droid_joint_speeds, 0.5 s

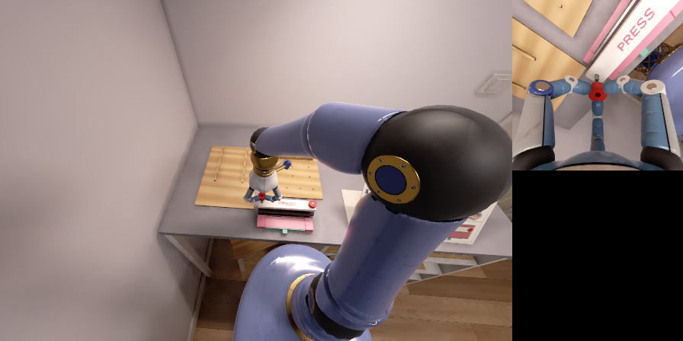R joints 0 8 30 127 -5 47 -154, 354 163 131, 0 1 -100, -99 -13 0, 21, tips 0 -19 131, 16 9 132, -17 10 132. Torso joints 597. Base. Head 5 52. Camera 15 157 704, 62 5 -78, 8 -100 0

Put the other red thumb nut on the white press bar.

[-0.01, 0.02, 0.00, 0.01, -0.03, -0.02, 0.02, 0.96, 0.000, 0.000, 0.000, 0.000, 0.000, 0.000, 0.000, 0.000, 0.000, 0.000, 0.000, 0.000, 0.000, 0.00, 0.00]
